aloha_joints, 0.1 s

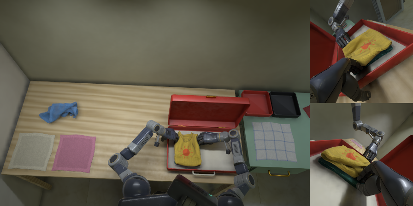R joints 35 53 -68 44 111 -85 -101, 516 -128 819, -6 41 -91, -10 90 42, 5, tips 15 36 124, 21 56 125, 4 56 125, -13 57 122, -28 59 109. L joints 38 48 -73 76 76 -71 -58, 496 87 821, 0 0 -100, -12 99 0, 69, tips 15 -4 124, 21 -89 126, 4 -88 125, -12 -89 122, -27 -92 108. Torso joints 586. Base. Camera -80 128 2450, 46 6 -89, 17 -98 3
[0.670, 0.844, -1.277, 1.318, 1.327, -1.238, -1.009, 0.72, 0.015, -0.004, 0.124, 0.021, -0.089, 0.126, 0.004, -0.088, 0.125, -0.012, -0.089, 0.122, -0.027, -0.092, 0.108, 0.615, 0.917, -1.184, 0.764, 1.941, -1.475, -1.769, 0.05, 0.015, 0.036, 0.124, 0.021, 0.056, 0.125, 0.004, 0.056, 0.125, -0.013, 0.057, 0.122, -0.028, 0.059, 0.109, 0.586, 0.000, 0.000, 0.000]

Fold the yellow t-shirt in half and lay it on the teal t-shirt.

[0.656, 0.845, -1.275, 1.313, 1.325, -1.232, -1.002, 0.73, 0.015, -0.005, 0.124, 0.021, -0.089, 0.125, 0.004, -0.089, 0.125, -0.012, -0.089, 0.122, -0.027, -0.092, 0.109, 0.610, 0.909, -1.183, 0.777, 1.937, -1.463, -1.759, 0.04, 0.015, 0.037, 0.124, 0.021, 0.056, 0.125, 0.004, 0.057, 0.125, -0.013, 0.057, 0.121, -0.028, 0.059, 0.109, 0.586, 0.000, 0.000, 0.000]
